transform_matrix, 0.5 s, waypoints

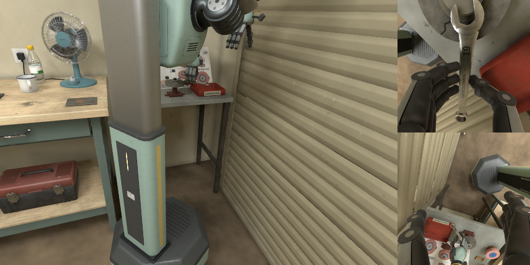R 384 -176 1216, -1 0 -100, -99 16 1, 126, tips 0 -75 145, 23 74 147, 0 74 147, -23 74 147. L 491 161 964, -5 0 -100, 99 16 -5, 13, tips 0 17 144, 23 -14 146, 0 -14 146, -23 -13 146. Base. Camera -644 -625 1326, 75 47 -46, 56 -83 6
right matrix: -0.164 -0.986 -0.014 0.384 -0.986 0.164 0.002 -0.176 0.000 0.014 -1.000 1.216; gripper: 0.126; thumb: 0.000 -0.075 0.145; index: 0.023 0.074 0.147; middle: 0.000 0.074 0.147; ring: -0.023 0.074 0.147
left matrix: -0.164 0.985 -0.052 0.491 0.986 0.164 0.000 0.161 0.009 -0.051 -0.999 0.964; gripper: 0.013; thumb: 0.000 0.017 0.144; index: 0.023 -0.014 0.146; middle: 0.000 -0.014 0.146; ring: -0.023 -0.013 0.146
base: 0.000 0.000 0.000

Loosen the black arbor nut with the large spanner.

right matrix: -0.164 -0.986 -0.013 0.384 -0.986 0.164 0.003 -0.176 -0.001 0.014 -1.000 1.216
left matrix: -0.164 0.986 -0.045 0.489 0.986 0.164 0.002 0.166 0.009 -0.044 -0.999 0.964; gripper: 0.000; thumb: 0.000 -0.001 0.137; index: 0.023 -0.004 0.142; middle: 0.000 -0.003 0.142; ring: -0.023 -0.002 0.141
base: 0.000 0.000 0.001
